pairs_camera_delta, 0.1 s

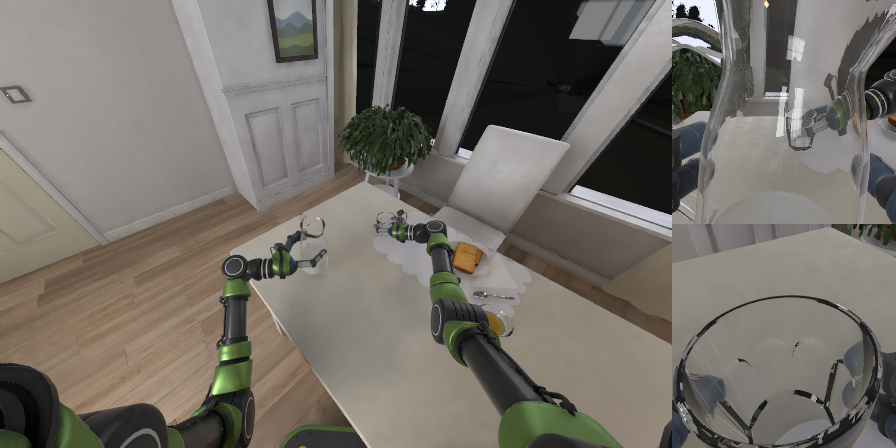R 216 -1 979, -32 -24 92, 93 -25 26, 71, tips 0 -45 145, 12 44 146, -12 43 146. L -78 65 739, 72 -48 51, 70 53 -49, 80, tips 0 49 145, 12 -47 147, -12 -49 146. Camera 1468, 0 -74 -67

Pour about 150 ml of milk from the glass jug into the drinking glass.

R: position x=+0 y=+0 z=+0 rotation rx=+0.1 ry=+0.0 rz=+0.0 grip=-15 thumb thumb_x=+0 thumb_y=+12 thumb_z=-1 index index_x=+0 index_y=-10 index_z=-1 middle middle_x=+0 middle_y=-11 middle_z=-1 | L: position x=+36 y=-48 z=+40 rotation rx=+6.9 ry=-9.7 rz=-2.7 grip=-15 thumb thumb_x=+0 thumb_y=-30 thumb_z=-4 index index_x=+0 index_y=+25 index_z=-2 middle middle_x=+0 middle_y=+26 middle_z=-2
